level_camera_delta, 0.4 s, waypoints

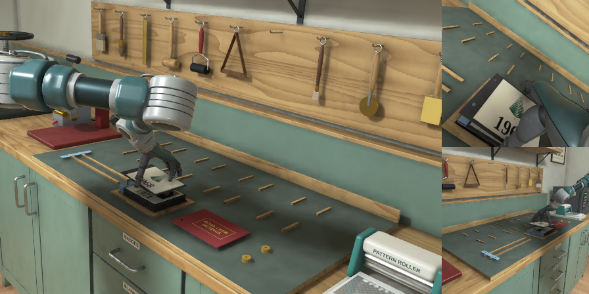R -166 529 1286, -11 99 8, 66 1 75, 96, tips 12 -12 123, 24 127 113, 3 114 126, -15 127 112, -27 75 110. Base. Camera 612, 2 31 95, 100 -6 0

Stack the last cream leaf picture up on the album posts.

R510505495495500498500t500507502i500500500m500495501r500499500l500500500 B501501500
